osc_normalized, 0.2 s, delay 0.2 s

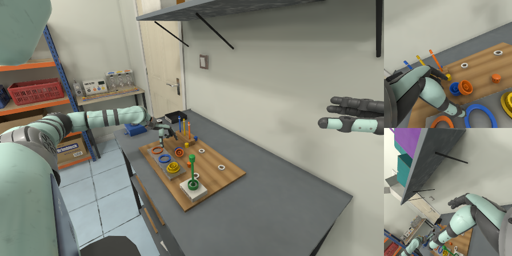R 424 -160 452, -16 99 -5, 99 15 -6, 81, tips 13 -10 103, 18 89 104, 3 90 105. L 497 424 91, 5 -39 -92, -99 -11 0, 52, tips 13 5 104, 13 -83 105, 6 -36 62. Base. Camera 147 -207 548, 54 69 -48, 78 -63 -3

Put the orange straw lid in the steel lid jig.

[0.000, 0.000, 0.000, 0.000, 0.000, 0.000, -1.00, 0.000, 0.000, 0.000, 0.000, 0.000, 0.000, 0.000, 0.000, 0.000, 0.032, -0.039, 0.015, 0.116, -0.015, -0.189, -0.27, 0.000, 0.000, 0.000, 0.000, 0.000, 0.000, 0.000, 0.000, 0.000, 0.000, 0.000, 0.000]
